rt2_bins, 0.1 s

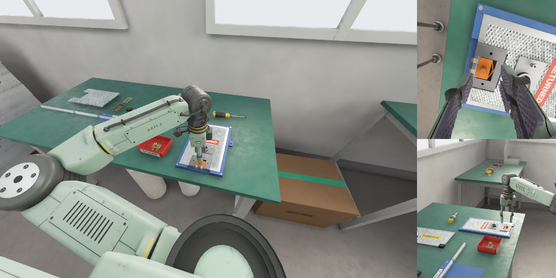R 559 130 73, 0 0 -100, 97 24 0, 41. Base. Head 13 47. Camera 234 18 530, 67 16 -73, 23 -97 0

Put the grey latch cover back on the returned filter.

0 131 128 128 128 129 166 167 128 128 128 128 128
